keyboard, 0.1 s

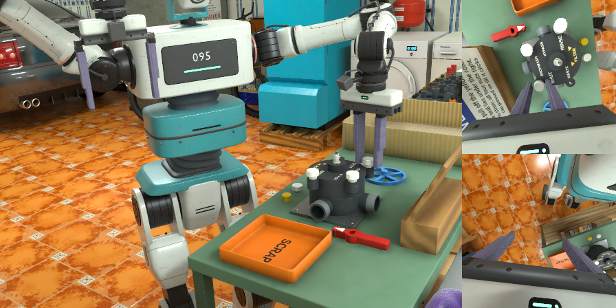R -247 220 1021, 0 100 0, 92 0 40, 128. L 289 414 1050, 0 100 0, -70 0 72, 35. Camera 528, -2 34 94, 100 7 0

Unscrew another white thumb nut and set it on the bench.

L> e11
